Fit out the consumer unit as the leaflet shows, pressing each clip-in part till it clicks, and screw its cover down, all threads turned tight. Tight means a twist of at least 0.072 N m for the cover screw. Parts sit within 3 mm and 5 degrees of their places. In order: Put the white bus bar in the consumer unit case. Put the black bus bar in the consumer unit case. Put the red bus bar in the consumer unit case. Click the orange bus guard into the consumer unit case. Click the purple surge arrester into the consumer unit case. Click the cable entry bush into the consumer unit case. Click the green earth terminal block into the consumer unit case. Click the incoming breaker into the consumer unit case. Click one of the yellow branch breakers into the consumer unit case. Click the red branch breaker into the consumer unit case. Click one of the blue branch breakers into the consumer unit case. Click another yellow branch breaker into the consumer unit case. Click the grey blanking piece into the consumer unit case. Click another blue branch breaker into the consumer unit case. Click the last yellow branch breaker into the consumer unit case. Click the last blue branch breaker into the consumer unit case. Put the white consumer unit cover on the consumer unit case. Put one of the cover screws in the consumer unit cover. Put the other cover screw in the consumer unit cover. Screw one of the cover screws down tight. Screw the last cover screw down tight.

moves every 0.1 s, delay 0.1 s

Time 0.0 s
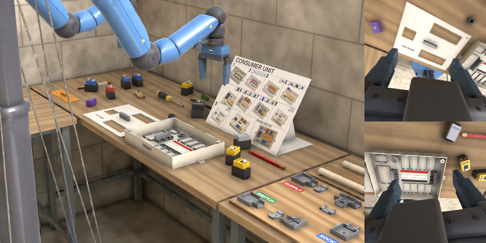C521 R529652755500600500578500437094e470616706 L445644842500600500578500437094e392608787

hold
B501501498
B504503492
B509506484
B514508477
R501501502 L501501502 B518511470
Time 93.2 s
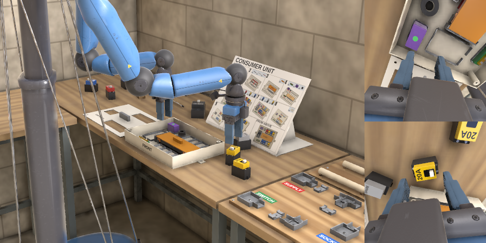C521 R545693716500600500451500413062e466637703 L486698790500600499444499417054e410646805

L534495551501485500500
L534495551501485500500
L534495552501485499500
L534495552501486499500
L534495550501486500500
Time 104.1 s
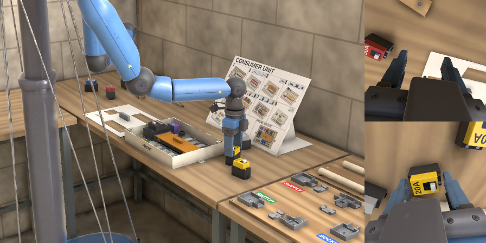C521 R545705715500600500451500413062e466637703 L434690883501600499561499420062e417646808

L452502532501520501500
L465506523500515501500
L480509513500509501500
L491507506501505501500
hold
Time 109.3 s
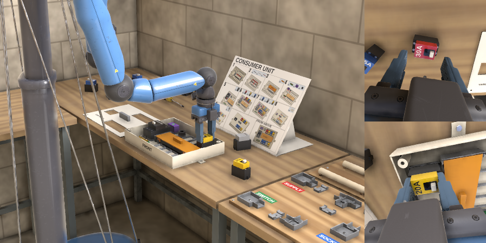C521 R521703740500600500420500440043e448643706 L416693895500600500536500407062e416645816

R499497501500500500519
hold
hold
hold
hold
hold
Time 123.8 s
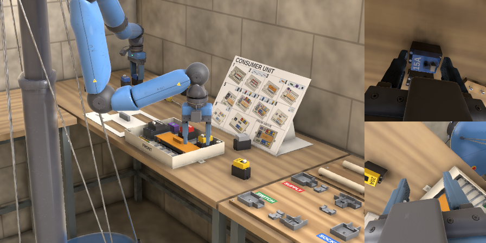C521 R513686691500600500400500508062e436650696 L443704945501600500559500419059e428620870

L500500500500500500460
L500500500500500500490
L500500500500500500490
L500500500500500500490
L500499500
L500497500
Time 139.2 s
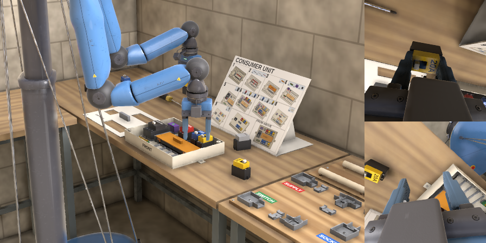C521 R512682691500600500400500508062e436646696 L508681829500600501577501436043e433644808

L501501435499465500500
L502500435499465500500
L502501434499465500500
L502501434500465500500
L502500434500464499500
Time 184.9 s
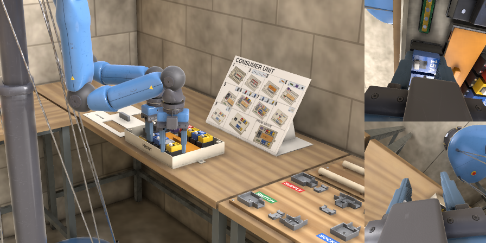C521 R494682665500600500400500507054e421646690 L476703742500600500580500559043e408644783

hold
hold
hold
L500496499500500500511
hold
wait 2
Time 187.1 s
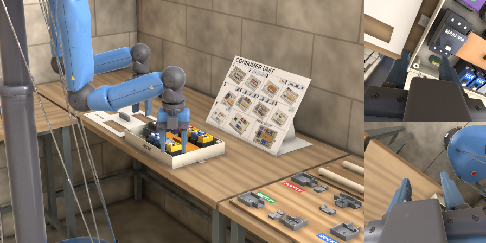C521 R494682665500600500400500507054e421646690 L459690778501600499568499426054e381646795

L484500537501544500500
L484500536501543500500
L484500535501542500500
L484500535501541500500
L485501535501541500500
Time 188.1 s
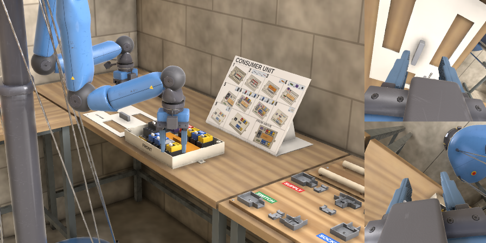C521 R494682665500600500400500507054e421646690 L441694817500600499426499433054e369643783

L497524508
L500514502501501500500
hold
hold
L500502500
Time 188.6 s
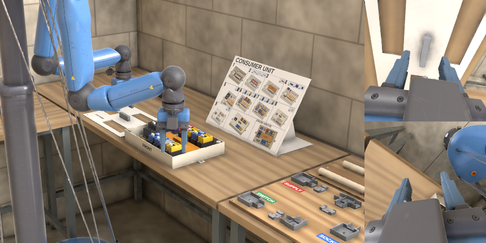C521 R494682665500600500400500507054e421646690 L440702821500600500419500441054e370643782

L500511500
L500521500
L501523501
L500519501
L500510500
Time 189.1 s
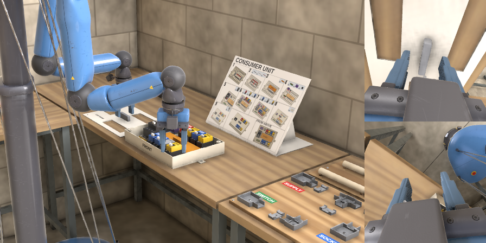C521 R494682665500600500400500507054e421646690 L440711821500600500419500441054e370643783

hold
hold
L499500500
L499500500500500500460
L500500500500500500460
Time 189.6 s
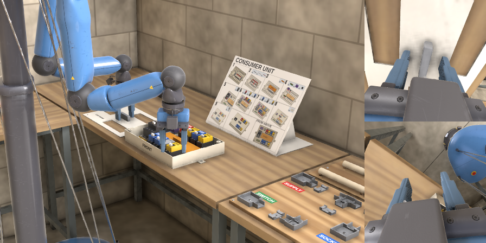C521 R494682665500600500400500507054e421646690 L440712821500600500419500441054e370643782

L500500500500500500460
L500500500500500500460
L500500500500500500466
hold
hold
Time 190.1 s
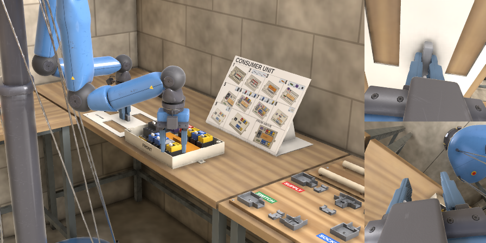C521 R494682665500600500400500507054e421646690 L440712821500600500420500441014e370643783

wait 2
L500499500
L500496500
L500485500
L501473498
L507462491
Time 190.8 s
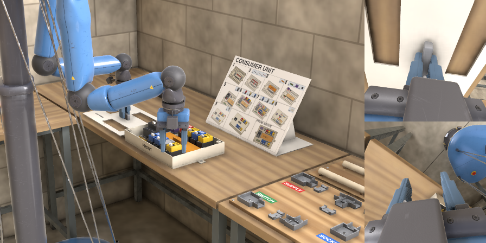C521 R494682665500600500400500507054e421646690 L440708821500600500420500441013e370643782

L514456482
L523466469
L531480457500500500500
L535490452
L536496451
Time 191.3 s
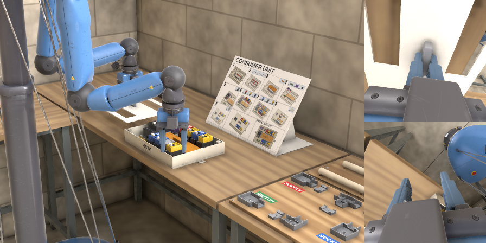C521 R494682665500600500400500507054e421646690 L451691805500600501420500440013e375645791

L536499451
L536499451
L537499450
L536499450
L536499450
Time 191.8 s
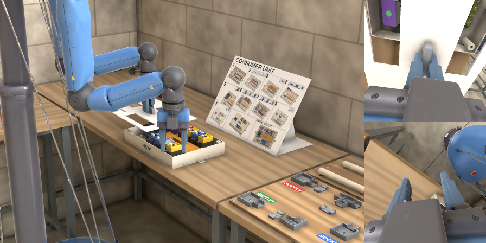C521 R494682665500600500400500507054e421646690 L471691778500600501420500441013e396646792

L536499450
L535500452
L532501456
L523504468
L513506482
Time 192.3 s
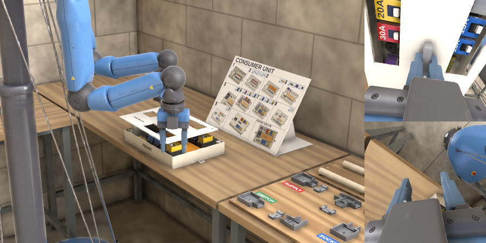C521 R494682665500600500400500507054e421646690 L490692753500600500420500441013e417641782

L505504493
L501501498
hold
hold
L500502500
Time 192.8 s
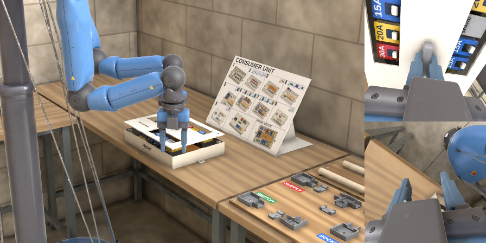C521 R494682666500600500400500507054e421646690 L492694750500600500420500441013e418641781

L500505500
L500506500
L500505500
L500505500
L500506500
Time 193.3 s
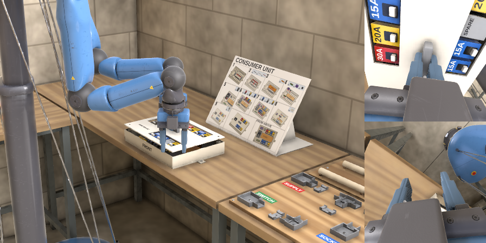C521 R494682665500600500400500507054e421646690 L492697750500600500420500441013e418641781

hold
hold
hold
hold
L499502500
L499506500
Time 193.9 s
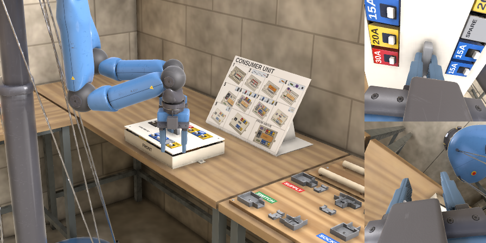C521 R494682665500600500400500507054e421646690 L492699750500600500420500441013e418641781

L499506500
L500504500
hold
hold
hold
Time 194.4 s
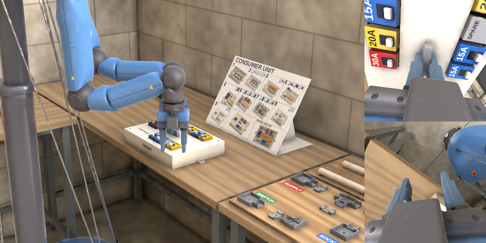C521 R494682665500600500400500507054e421646690 L492701750500600500420500441013e418640781

L499502500500500500511
hold
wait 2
L500502500
hold
L500494500
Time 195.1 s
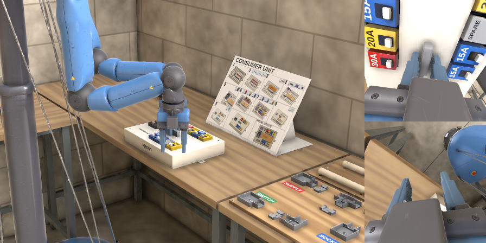C521 R494682665500600500400500507054e421646690 L492702750500600500420500441024e418641781

L500484501
L500480500
L500481500
L499486500
hold
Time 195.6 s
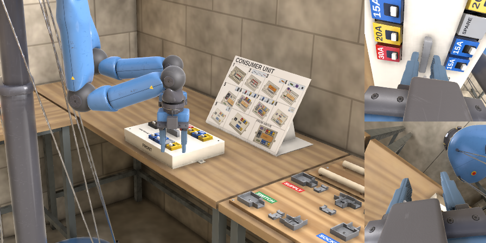C521 R494682665500600500400500507054e421646690 L492693750500600500420500441024e418641781

L500499500
hold
hold
B500498495
B502491481
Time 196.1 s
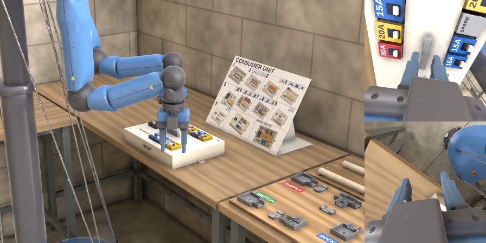C521 R494682665500600500400500507054e421646689 L492693749500600500419500441024e419641781

B503482463
L501500497501500500500 B504477452
B503477452
B503482462
B501491480
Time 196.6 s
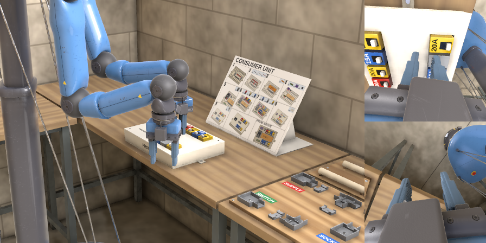C521 R486683637500600501403500523054e418646674 L498693721500600501411500454024e430640765

hold
hold
hold
hold
hold
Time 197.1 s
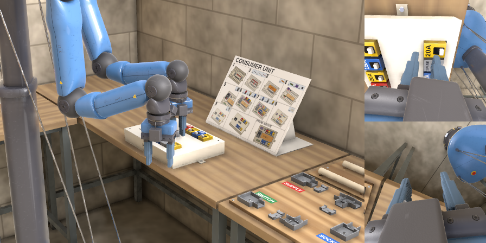C521 R485681639500600499403501523054e417646674 L496692723500600500411500455024e430641765

hold
hold
hold
hold
L496500516500494500497
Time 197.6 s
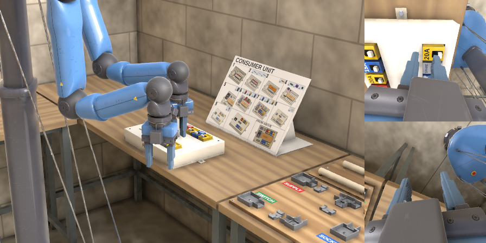C521 R485682637500600500403500523054e417646674 L497693721500600500411500455024e430640764

L492500531500488500500
L488500546500483500500
L485500557500478500500
L483500563500476500500
L483500564501476500500
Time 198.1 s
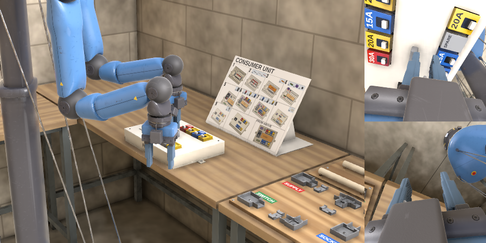C521 R485682637500600500403500523054e417646674 L490693748500600499432500427021e416645777

L484501563501476500500
L484501562501476500500
L484500563501476500500
L484500563501476501500
L483501564501476501500
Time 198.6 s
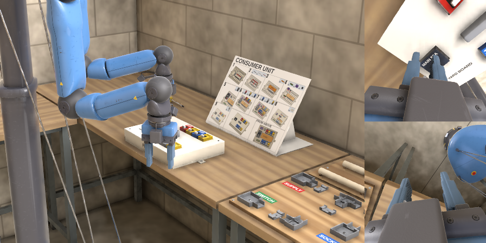C521 R485682637500600500403500523054e417646674 L481693783500600500472500404021e402646781

L484501564501476500500
L484500564501476500500
L484500563501476500500
L484500563501476500500
L485500564501476500500
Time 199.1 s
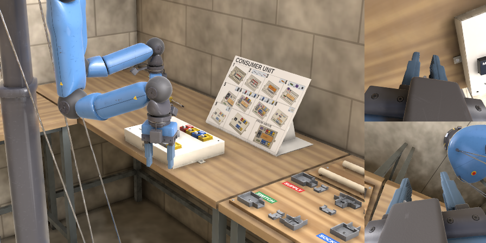C521 R485682637500600500403500523054e417646674 L471693818500600499518499402021e402646780

L485500564501476501500
L484501564501476501500
L484501565501476500500
L484500565501476500500
L484499564501476501500
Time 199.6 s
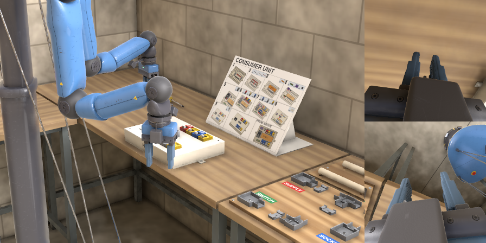C521 R485682637500600500403500523054e417646674 L462693853500600499560499420021e412645791

L485499565501476501500
L485501565501476500500
L484503564501477500500
L485508562501479500500
L487514556501483500500
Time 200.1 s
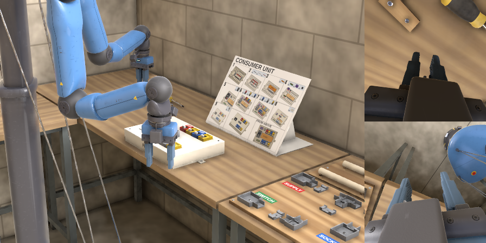C521 R485682637500600500403500523054e417646674 L453695887500600500589500454021e419638815

L492520535500491500500
L497521515501497500500
L500513504
hold
L501500500
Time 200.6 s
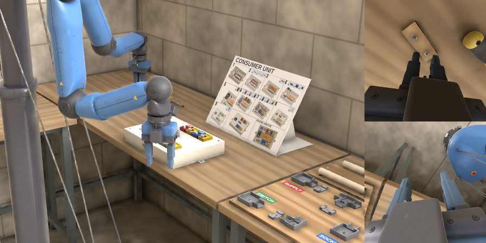C521 R485682637500600500403500523054e417646674 L450703897500600500592500462021e421634823

L500500500
L500501501
L501508501
L502514500
L501514500
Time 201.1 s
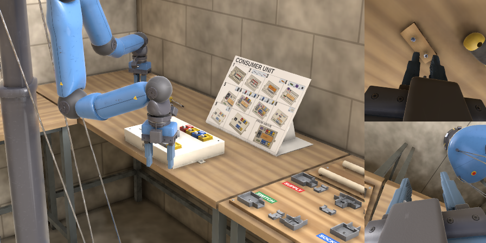C521 R485682638500600500403500523054e417646674 L451707897500600500592500461021e421633824

L500512500500500500500
L500507500
hold
hold
hold
L500500499500500500479
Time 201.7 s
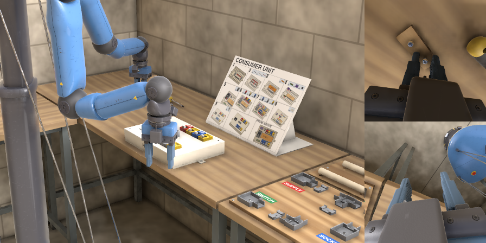C521 R485682637500600500403500523054e417646674 L451710897500600500592500461021e422633825

hold
hold
hold
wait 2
L500499500
L500498501
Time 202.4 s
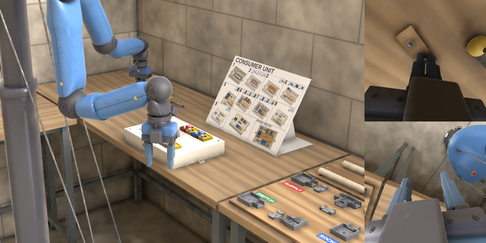C521 R485682637500600500403500523054e417646674 L451710897500600500592500461008e422633825

L500490500
L500478500
L503466493500501500500
L510457481500502500500
L517462465499505500500
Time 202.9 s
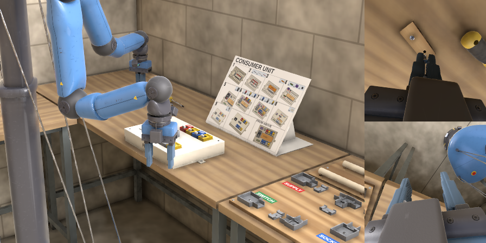C521 R485682638500600500403500523054e417646674 L452699895500600501592500460008e421636820

L524476451499510500500
L528489443499513500500
L529496441499514500500
L530499441499514500500
L530501442500514500500
